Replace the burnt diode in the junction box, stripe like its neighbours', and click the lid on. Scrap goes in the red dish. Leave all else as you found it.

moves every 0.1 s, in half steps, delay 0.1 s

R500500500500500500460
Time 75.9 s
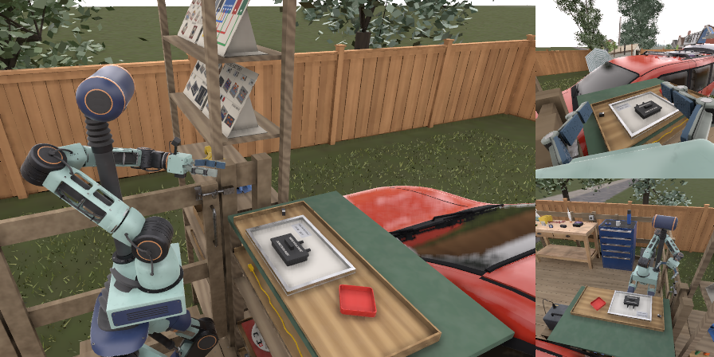C527 R458638538599510489492474404138e346606474

R497490504502498500460
R492476511504496499460
R483454519507492497460
R473432528507486495460
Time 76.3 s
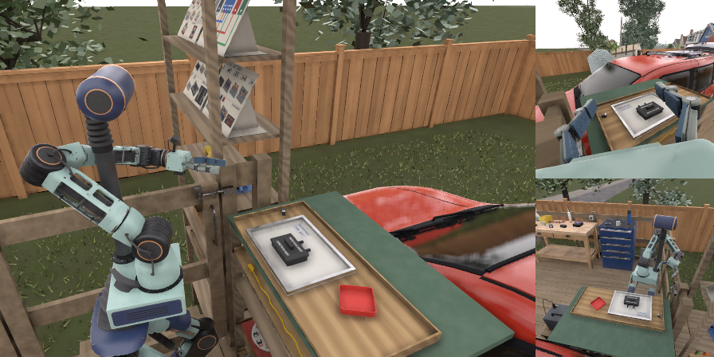C527 R457635540599510491494476403114e346605473

R466416533509484495460
R462406536511484496468
R461402538511482494500
R462402534511482494500
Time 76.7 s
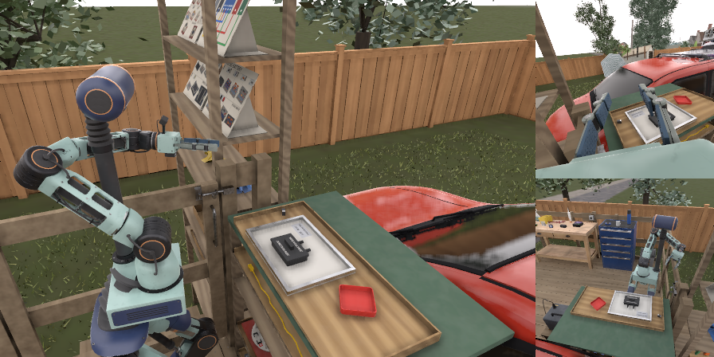C527 R449616547600508504505483402060e348603464

R460402532509484495500
R459400530507484495500
R457400527507484497500e513490480
R458398521507484497500
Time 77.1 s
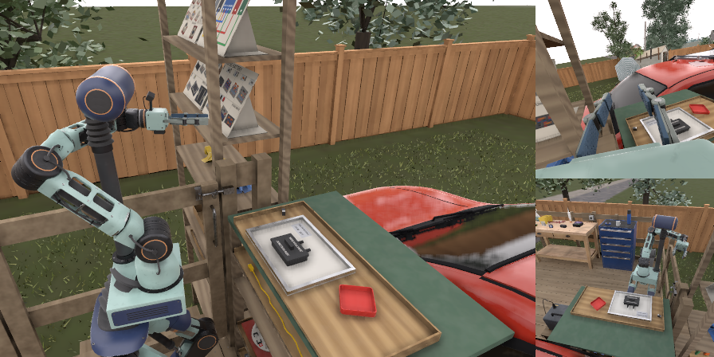C527 R440594553598505517518489402060e352600457

R461400516504486499500
R462398512502486500500
R463398502499488504500
R465396492497490506500
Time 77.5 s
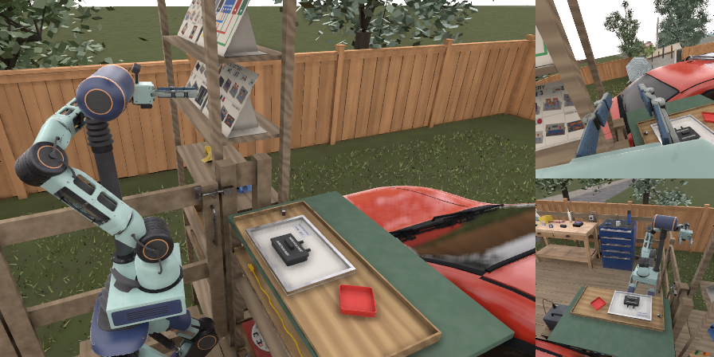C527 R432572556596505528528492404060e358595454

R469394481494490509500
R475400467490494513500
R482410448487496516500
R489420433487498518500e537478524
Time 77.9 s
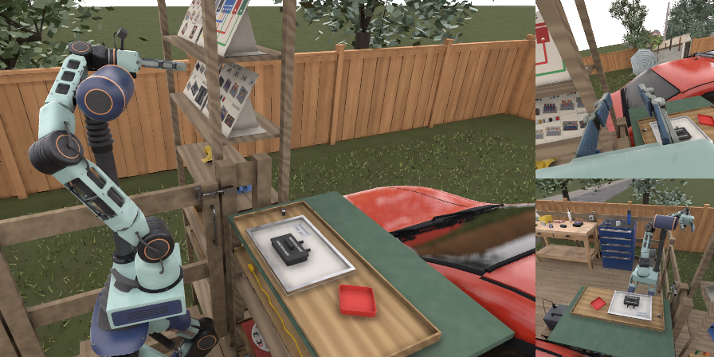C527 R425550550593516533535489407060e369588455

R500438415488498522500e519488521
R512460403490498525500e504496511
R525488399494498523500e504502478
R534516402498496522500
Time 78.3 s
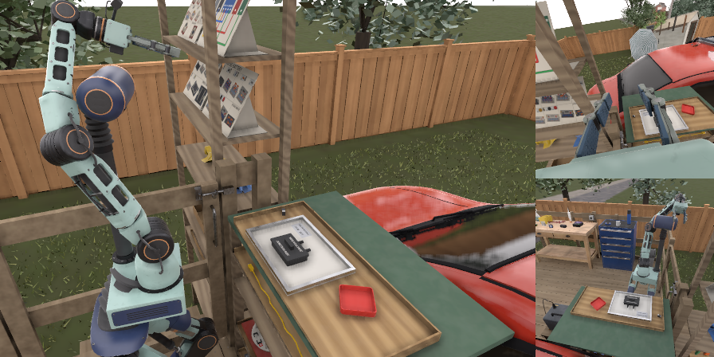C527 R426538531587535534540488409060e375585458

R544538408503496521500e528510407
R548550421507496517500e540516391
R550562431508496513500e551524387
R555570438508496513500e548534392
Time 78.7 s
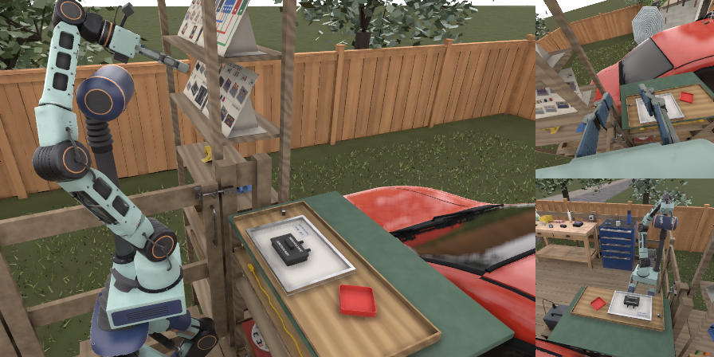C527 R436547512580546539545498411060e380587440

R556574442508496513500e547540400
R557578447508496511500e546546406
R556580453508494511500e536554417
R558584457508494511500e525558425
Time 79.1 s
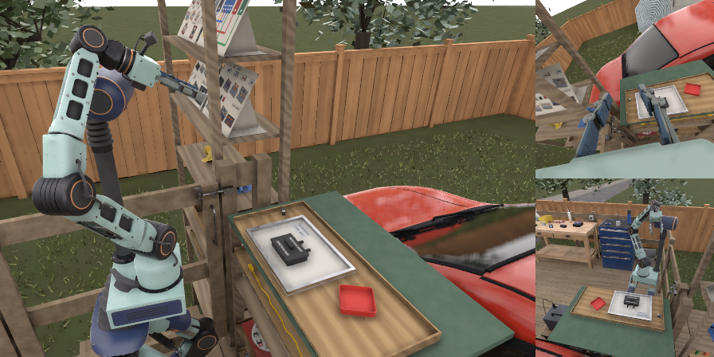C527 R449564500573550546549508413060e391596417

R557584463507496509500e519558436
R554586468505496509500
R556590471503498509500
R557592473503498509500
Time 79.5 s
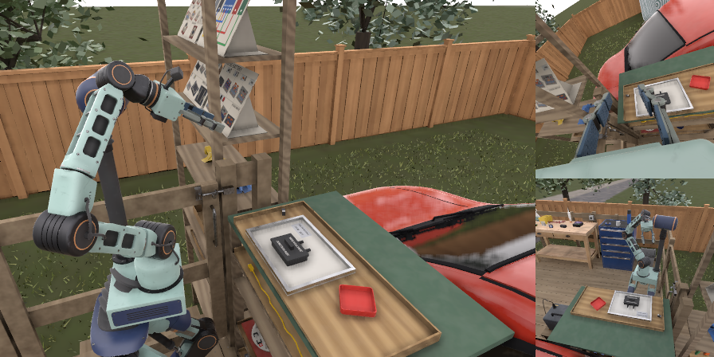C527 R461583493568553551552516416060e396609401

R554590481501498508500
R553594486497500508500
R552596490495500507500
R552598492495502507500e515530480
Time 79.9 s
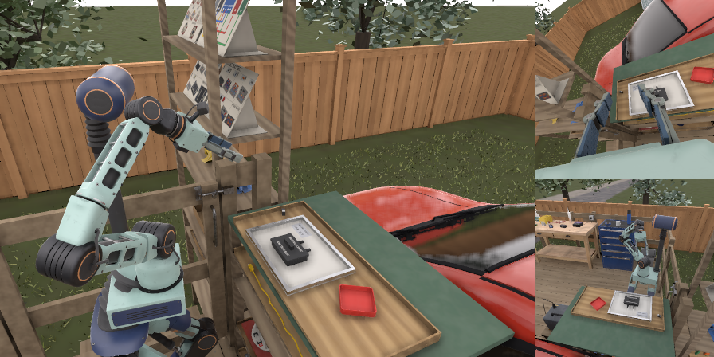C527 R474603489564557552552519416060e399620393

R551596496493502507500
R551598500491502507500
R548598504489504504500e496498501
R546598504489504504500e492486509
